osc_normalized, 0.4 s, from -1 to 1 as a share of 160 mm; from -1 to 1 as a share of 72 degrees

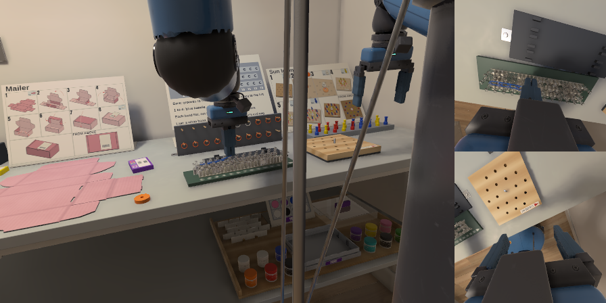R 435 -187 164, 14 0 -99, 0 -100 0, 94. L 432 197 58, 5 2 -100, 32 -95 0, 1. Base. Camera -223 172 250, 96 4 -28, 2 -100 -8

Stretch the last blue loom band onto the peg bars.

[0.000, 0.000, 0.000, 0.000, 0.000, 0.000, -1.00, -0.031, -0.015, -0.009, -0.012, 0.029, -0.010, 0.89, 0.000, 0.000, 0.000]
